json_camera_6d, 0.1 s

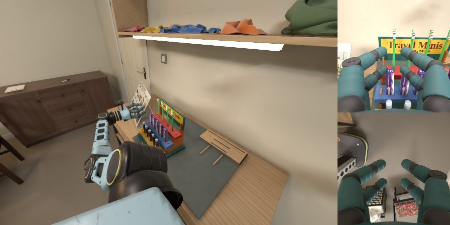R 473 542 -210, 2 83 55, 58 44 -68, 24, tips 19 -20 131, 19 20 131, -19 20 131, -19 -20 131. L -171 -25 770, 84 -30 46, 55 46 -70, 21, tips 19 18 131, 19 -19 131, -19 -19 131, -19 19 131. Base. Head 70 34. Camera 693, 0 -83 -56
{"right": {"position": [0.473, 0.542, -0.210], "rotation": [0.811, -0.335, 0.480, 0.585, 0.438, -0.682], "gripper": 0.024, "thumb": [0.019, -0.020, 0.131], "index": [0.019, 0.020, 0.131], "middle": [-0.019, 0.020, 0.131], "ring": [-0.019, -0.020, 0.131]}, "left": {"position": [-0.171, -0.025, 0.770], "rotation": [0.000, -0.833, -0.554, 0.547, 0.463, -0.697], "gripper": 0.021, "thumb": [0.019, 0.018, 0.131], "index": [0.019, -0.019, 0.131], "middle": [-0.019, -0.019, 0.131], "ring": [-0.019, 0.019, 0.131]}, "base": [0.000, 0.000, 0.000], "head": [1.225, 0.595]}

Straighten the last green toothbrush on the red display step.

{"right": {"position": [0.473, 0.542, -0.209], "rotation": [0.811, -0.333, 0.481, 0.585, 0.438, -0.683], "gripper": 0.024, "thumb": [0.019, -0.020, 0.131], "index": [0.019, 0.020, 0.131], "middle": [-0.019, 0.020, 0.131], "ring": [-0.019, -0.021, 0.131]}, "left": {"position": [-0.173, -0.025, 0.768], "rotation": [-0.002, -0.832, -0.554, 0.545, 0.464, -0.699], "gripper": 0.021, "thumb": [0.019, 0.019, 0.131], "index": [0.019, -0.019, 0.131], "middle": [-0.019, -0.019, 0.131], "ring": [-0.019, 0.019, 0.131]}, "base": [0.000, 0.000, 0.000], "head": [1.224, 0.595]}
